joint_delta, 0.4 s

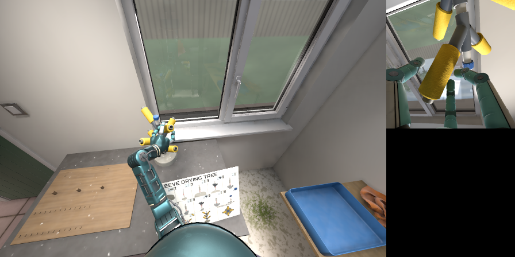R joints -43 22 107 -56 -88 -9, 602 245 376, 99 15 3, -13 72 68, 49, tips 0 -66 153, 14 8 153, -14 8 153. Torso joints 750. Base. Head 8 43. Camera 112 12 850, 72 10 -68, 14 -99 0

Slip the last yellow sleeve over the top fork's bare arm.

R494492515496493498527t500518500i528516499m472516499 B500500500 E500500
